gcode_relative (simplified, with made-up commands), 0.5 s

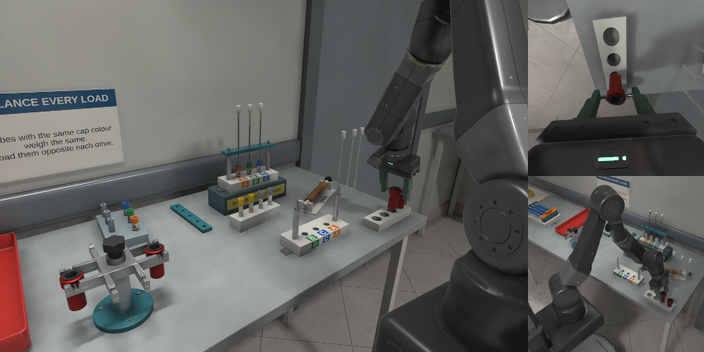R 455 -262 87, 6 -31 -95, 99 16 1, 57. Camera -81 495 443, 80 -49 -36, -51 -86 3

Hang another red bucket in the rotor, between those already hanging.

G91 G1 X-37.9 Y92.0 Z47.2 A5.1 B-2.8 C12.0 S47.3
